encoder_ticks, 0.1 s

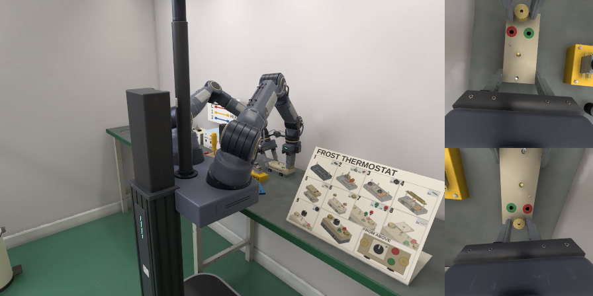R joints -30 74 -27 65 9 50 -85, 579 -22 57, 0 0 -100, 99 17 0, 31. L joints 20 69 30 75 -32 44 -73, 572 95 36, 1 -44 -90, -100 -1 0, 66. Torso joints 583. Base. Camera -572 -877 612, 60 73 -31, 77 -64 0
1706,2884,1743,2792,2149,2621,1075,31,2275,2834,2389,2899,1680,2550,1214,66,583,0,0,2048

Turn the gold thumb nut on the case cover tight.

1738,2872,1807,2787,2067,2622,831,24,2275,2833,2390,2899,1681,2551,1214,61,582,0,0,2048
